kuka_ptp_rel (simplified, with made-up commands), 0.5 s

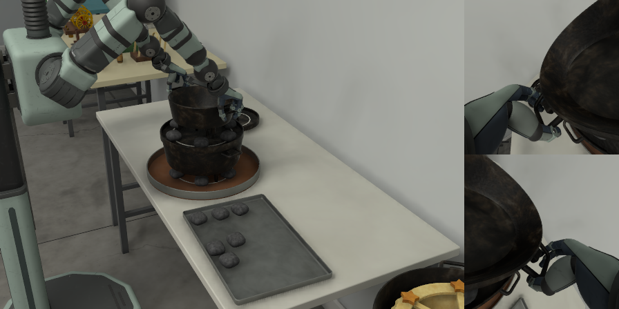R joints 139 16 14 108 9 4 -22, 564 -179 991, 1 1 -100, 97 24 1, 30, tips 12 19 103, 19 70 104, 5 55 102, -9 36 47. L joints 146 -10 31 118 34 2 35, 493 83 995, -1 1 -100, -97 -26 1, 41, tips 12 -8 105, 20 -66 105, 5 -57 104, -9 -36 46. Torso joints 757. Base. Camera -119 -1593 1675, 39 80 -46, 90 -44 0

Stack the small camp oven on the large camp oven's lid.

R: PTP_REL {A1 -0.85, A2 0.04, A3 -0.13, A4 -0.20, A5 -0.28, A6 0.59, A7 -0.24}
R: GRIP(15.2)
L: PTP_REL {A1 -1.07, A2 -0.21, A3 -0.17, A4 -0.25, A5 0.18, A6 0.77, A7 0.17}
L: GRIP(25.6)
